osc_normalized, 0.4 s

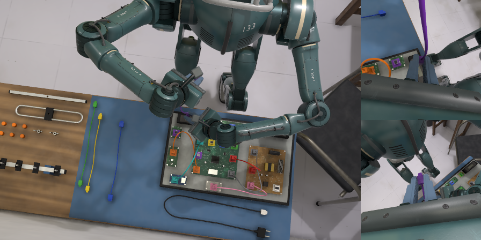R 323 -80 412, -60 35 -72, 49 87 2, 13. L 375 -85 129, -38 -61 -70, -86 52 2, 11. Base. Camera 666 -87 1420, -21 -2 -98, -14 99 1

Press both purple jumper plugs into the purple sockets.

[0.137, -0.129, -0.358, -0.083, -0.334, 0.083, 1.00, 0.254, 0.412, 0.125, 0.027, -0.037, 0.343, 1.00, 0.000, 0.000, 0.000]
